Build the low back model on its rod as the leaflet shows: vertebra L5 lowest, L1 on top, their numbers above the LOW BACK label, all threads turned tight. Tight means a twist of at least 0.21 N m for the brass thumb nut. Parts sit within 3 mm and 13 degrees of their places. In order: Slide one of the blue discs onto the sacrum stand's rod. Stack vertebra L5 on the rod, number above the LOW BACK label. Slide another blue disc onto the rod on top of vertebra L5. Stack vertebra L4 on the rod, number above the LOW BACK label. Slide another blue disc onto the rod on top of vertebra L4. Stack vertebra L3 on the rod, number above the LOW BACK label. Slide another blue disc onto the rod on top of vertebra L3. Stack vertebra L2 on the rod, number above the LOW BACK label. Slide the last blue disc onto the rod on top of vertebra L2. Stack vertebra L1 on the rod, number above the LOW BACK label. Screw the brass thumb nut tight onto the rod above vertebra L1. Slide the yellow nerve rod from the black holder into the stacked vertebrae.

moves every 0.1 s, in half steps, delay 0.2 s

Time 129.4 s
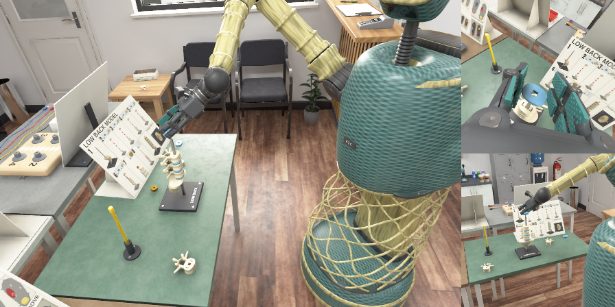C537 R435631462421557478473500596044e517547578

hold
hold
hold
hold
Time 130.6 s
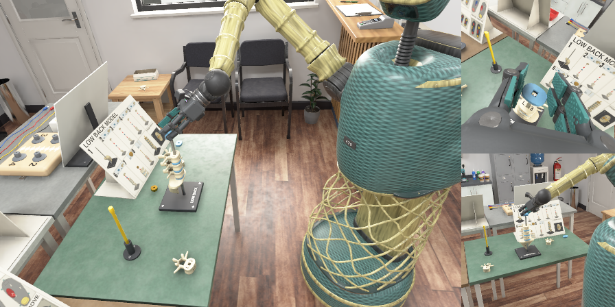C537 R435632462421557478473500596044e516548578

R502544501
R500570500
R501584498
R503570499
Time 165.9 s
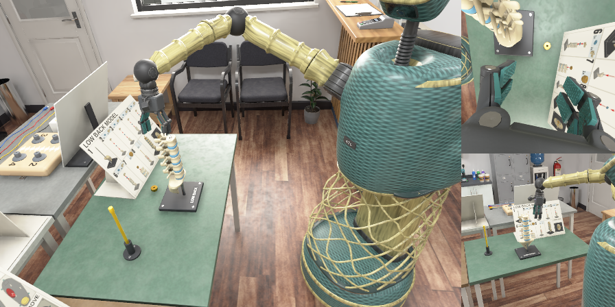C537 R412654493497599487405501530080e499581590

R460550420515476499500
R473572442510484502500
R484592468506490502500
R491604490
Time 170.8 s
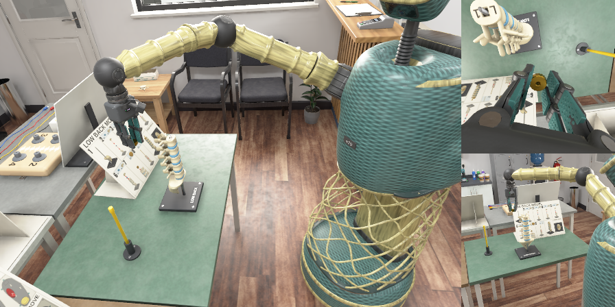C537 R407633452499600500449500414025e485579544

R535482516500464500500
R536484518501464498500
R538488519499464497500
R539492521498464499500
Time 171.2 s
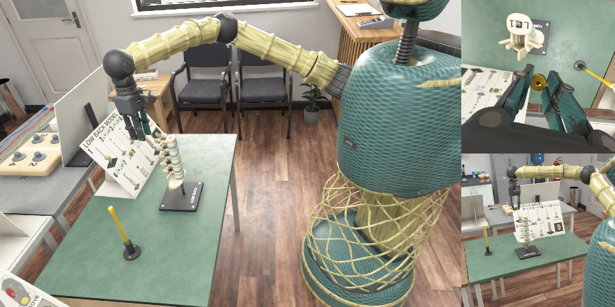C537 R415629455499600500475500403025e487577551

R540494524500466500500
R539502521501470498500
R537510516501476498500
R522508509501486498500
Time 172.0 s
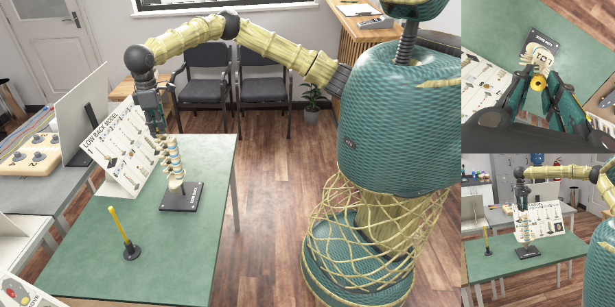C537 R427629462500600500510500401025e490578565

R550502504
R545508505
R525516501
R509520499
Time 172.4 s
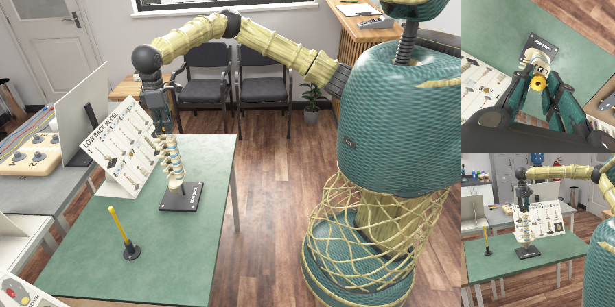C537 R434630462500600500510500401025e491577568

R502516501
hold
hold
hold
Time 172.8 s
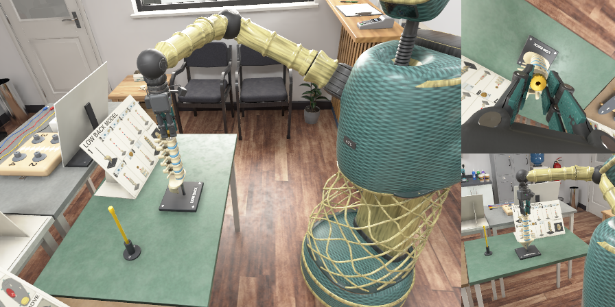C537 R436633463500600500510500401025e491578569

R501500498500544500500
R501502498502586501500
R503504499502598501500
R500504500502600501500
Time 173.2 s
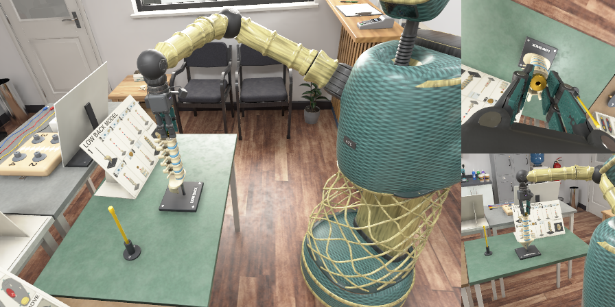C537 R436634463500600500487500401025e491577569

R500502500500600500500
R500502500502602501500
R500502500502602501500
R500502500502600501500
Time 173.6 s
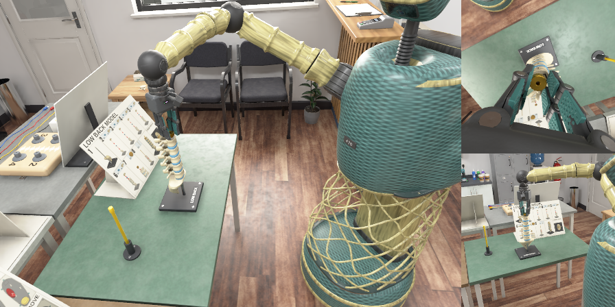C537 R436634462500600500422500438025e494572568

R500502500502600501500
R500502500502602501500
R500502500503602499500e521462480
R500502500503600499500
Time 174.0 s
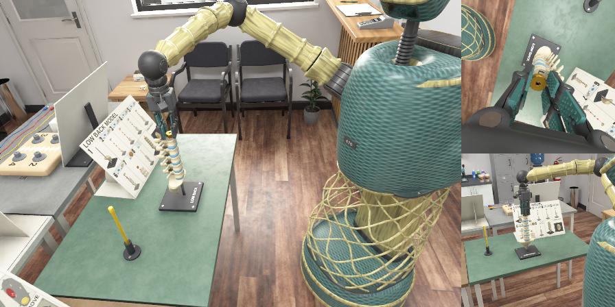C537 R436634463500600499401500511025e497565566

R501502498503600499500
R501502498502602501500
R501502498502600501500
R501502498503600499500
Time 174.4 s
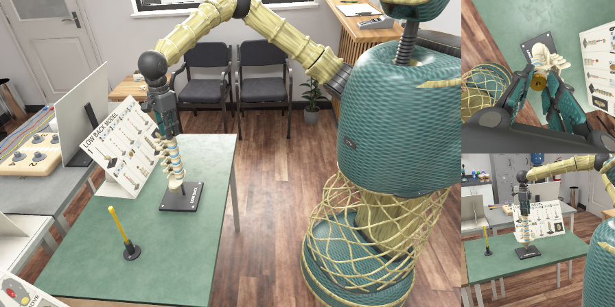C537 R436634463500600499430501571025e501557562

R501504498503600499500
R501504498503602499500
R501504498503602499500e531456458
R501504498503600499500
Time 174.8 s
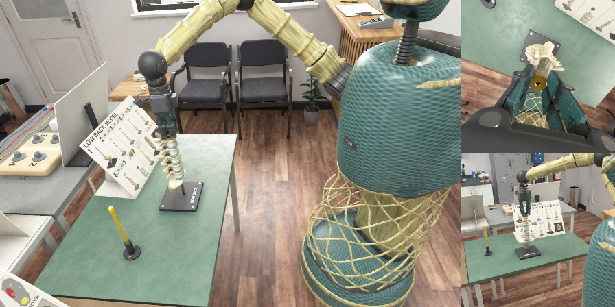C537 R436634463500600499509501600025e506549557

R501504498504600500500
R501504498504602500500
R501504498503600499500
R501502498503600499500
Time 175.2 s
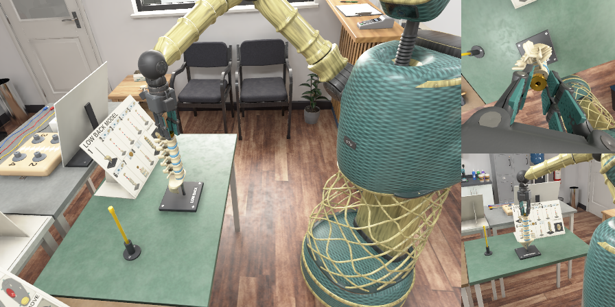C537 R436634463500600499577501564025e513540548

R501502498503602499500
R501502498503600499500e538466429
R501502498503600499500
R501502498503594499500
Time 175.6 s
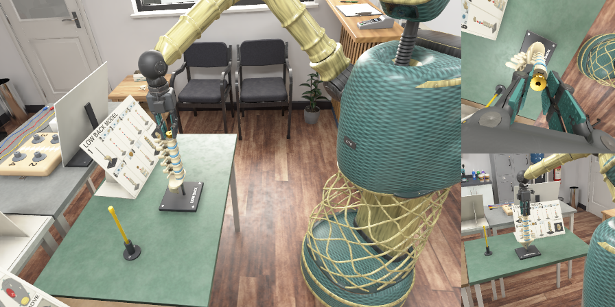C537 R436634463500600499600500492025e520533537

R501502498503558499500
hold
hold
hold
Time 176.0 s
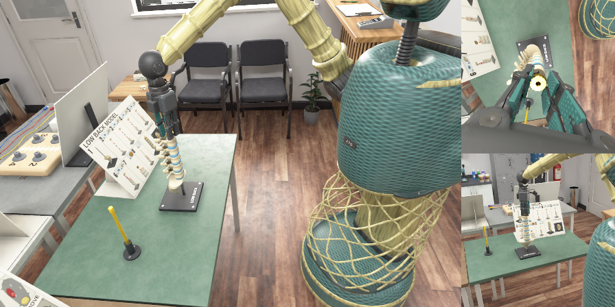C537 R436634463500600499581500442025e527527524

R500500500500500500500
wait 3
R501500498500498500510e495504507
R501502498500492500500e486510520
R501502498500464500500e472518545
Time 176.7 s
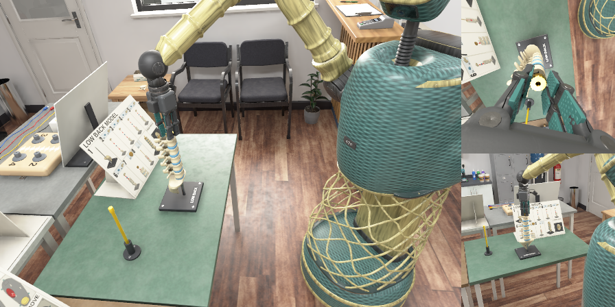C537 R436634463500600500580500441025e527527524

R500500500500436500500
R500498500500418500500
R501498498500406500500
R501500498500398500500
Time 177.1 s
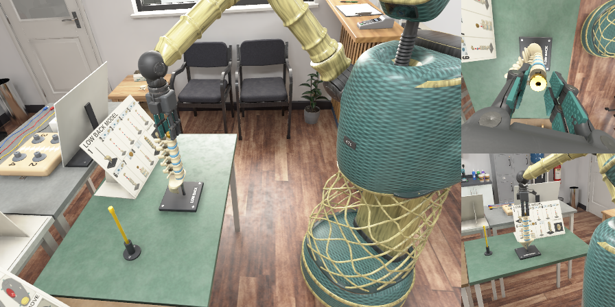C537 R436635463500600500596500471035e522531532

R500500500498394499500
R502500501498394499500
R500500500498394499500
R501500498498394499500
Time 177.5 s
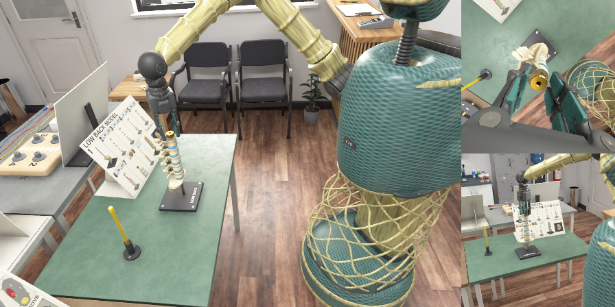C537 R436635462500600500588500548035e515538544

R500500500498394499500
R502502501500394500500
R502500501500394500500e477536527
R501500498498394499500
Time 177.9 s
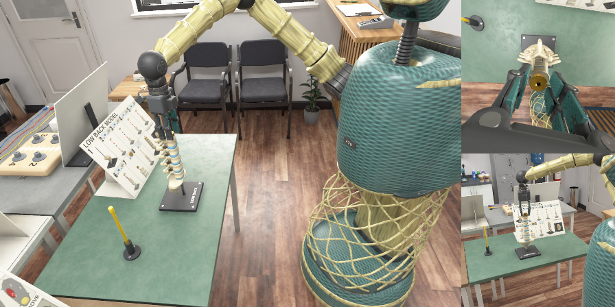C537 R436634462500600500535500594035e507548555

R501500498498394499500
R500502500498394499500
R500500500498394499500
R501500498500394500500
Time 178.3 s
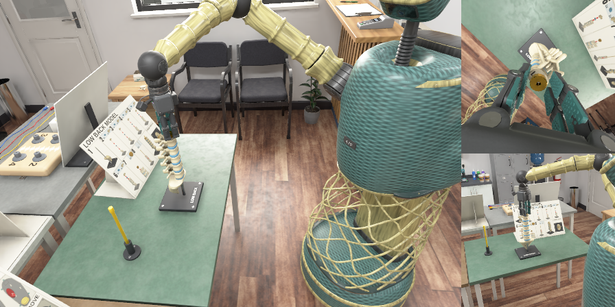C537 R436635463500600500447500584035e502557561

R501500498500394500500
R503500499498394499500
R500500500498394499500
R500500500498396499500
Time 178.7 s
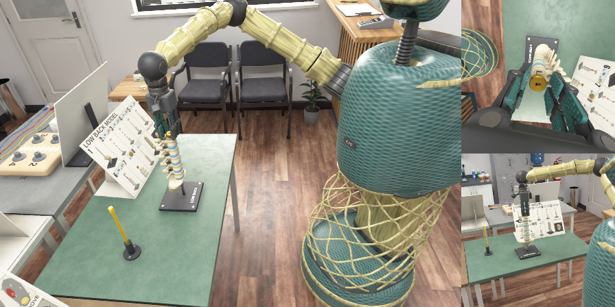C537 R436635462500600500402500518035e497565565

R501500498500396500500
R500500500500398500500
R502500501498400499500
R500500500498400499500
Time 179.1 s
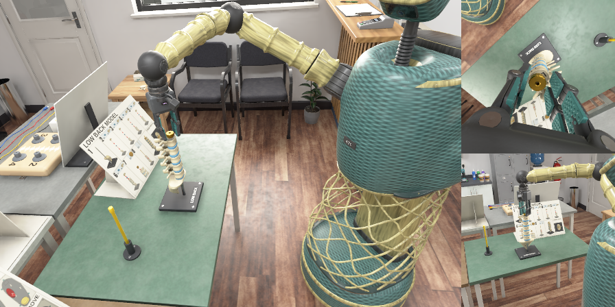C537 R436635462500600500413500450035e494572568

R501500498500398500500
R501500498500398500500
R503500499500398500500
R502500501500400500500
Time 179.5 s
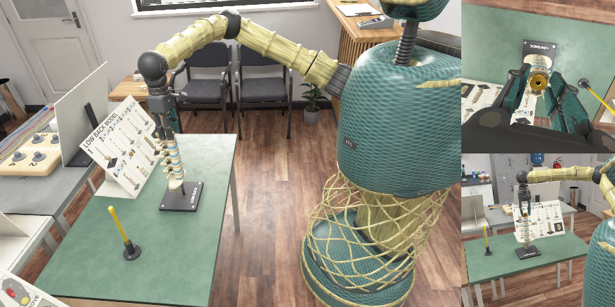C537 R436635462500600500483500401035e491578570

R500500500498400499500
R501500498498402499500
R501500498500434500500
R501498498500474500500
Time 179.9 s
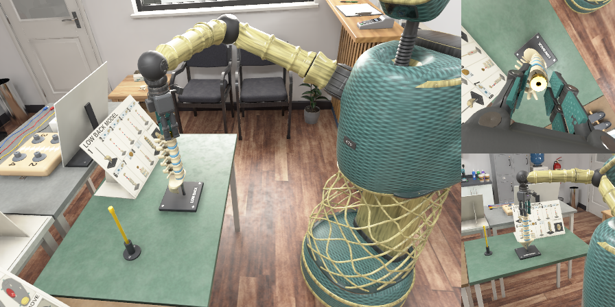C537 R436635463500600500557500418035e489583571

hold
R502500501500500500479
hold
hold
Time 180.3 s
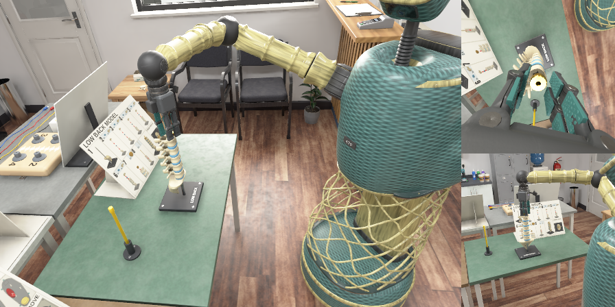C537 R436635462500600500572500431035e488585571

hold
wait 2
R500500500502544501500
R500500500502590501500
R500500500502604501500
